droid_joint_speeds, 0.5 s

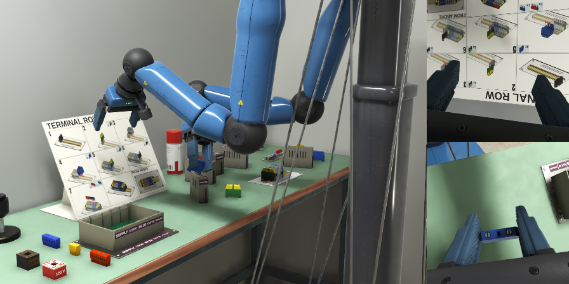R joints -27 9 94 34 -109 42, 363 59 126, -37 40 -84, 16 92 37, 46. L joints 9 -1 125 19 -86 -24, 532 216 247, 63 -23 -74, 34 94 0, 94. Torso joints 677. Base. Camera -564 1248 490, 59 -79 -20, -80 -60 0

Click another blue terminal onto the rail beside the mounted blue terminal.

[0.12, -0.25, 0.45, -0.43, -0.04, -0.69, 0.61, 0.00, 0.00, 0.00, 0.00, 0.00, 0.00, 0.00, 0.000, 0.000, 0.000, 0.000]
